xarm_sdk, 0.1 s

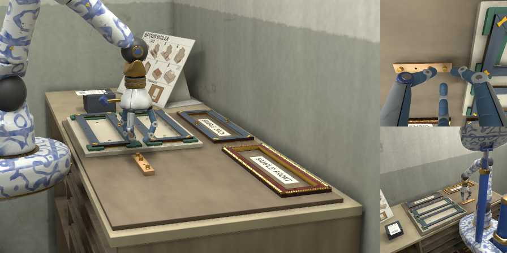R 403 -90 79, 0 0 -100, 51 86 0, 33, tips 0 -24 147, 21 12 147, -21 12 147. Base. Camera 44 -1784 554, 28 93 -25, 96 -29 0
arm.set_servo_cartesian([403.3, -90.2, 79.0, 180.0, -0.1, 149.1])
arm.set_gripper_position(198)
arm.move_thumb(0.0, -24.3, 146.6)
arm.move_index(21.3, 12.3, 146.7)
arm.move_middle(-21.4, 12.2, 146.5)
base.move(0.0, 0.0, 0.0)

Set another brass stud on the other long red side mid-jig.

arm.set_servo_cartesian([403.7, -89.5, 78.8, 180.1, -0.1, 149.1])
arm.set_gripper_position(199)
arm.move_thumb(0.0, -24.4, 146.8)
arm.move_index(21.3, 12.5, 146.7)
arm.move_middle(-21.6, 12.4, 146.4)
base.move(0.1, 1.0, 0.0)
